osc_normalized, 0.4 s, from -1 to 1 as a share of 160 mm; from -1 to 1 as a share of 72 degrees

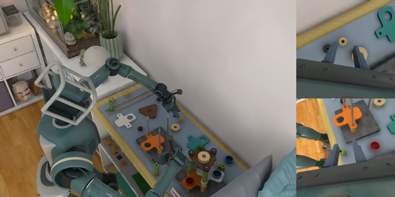R 460 -66 175, -17 69 -70, 97 23 0, 34. L 626 284 86, 48 -14 -87, -28 -96 0, 39. Base. Camera 250 -1042 1480, 11 73 -68, 98 -18 -3

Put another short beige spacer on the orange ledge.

[0.000, 0.000, 0.000, 0.000, 0.000, 0.000, 0.38, 0.110, 0.013, -0.048, 0.000, 0.000, 0.000, 0.30, 0.000, 0.000, 0.000]
